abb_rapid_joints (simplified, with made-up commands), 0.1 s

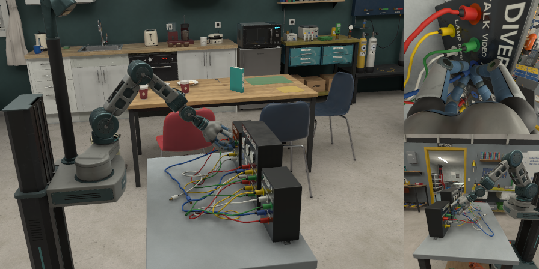R joints -77 62 34 110 13 -13 59, 665 236 146, 78 -2 -63, 42 -72 55, 10, tips 0 -21 157, 9 0 152, 0 8 152, -19 0 157. Torso joints 589. Base. Camera 348 -1524 862, 9 93 -35, 99 -11 -3
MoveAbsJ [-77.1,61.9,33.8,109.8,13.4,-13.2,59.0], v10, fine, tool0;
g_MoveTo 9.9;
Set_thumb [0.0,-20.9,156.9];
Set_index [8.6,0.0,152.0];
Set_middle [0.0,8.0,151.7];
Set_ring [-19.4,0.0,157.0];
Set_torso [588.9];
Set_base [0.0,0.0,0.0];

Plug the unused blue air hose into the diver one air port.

MoveAbsJ [-75.9,60.8,34.1,108.1,13.2,-10.6,58.3], v80, fine, tool0;
g_MoveTo 0.0;
Set_thumb [0.0,8.5,138.4];
Set_index [-20.9,0.0,128.2];
Set_middle [0.0,-20.4,127.9];
Set_ring [23.2,0.0,124.1];
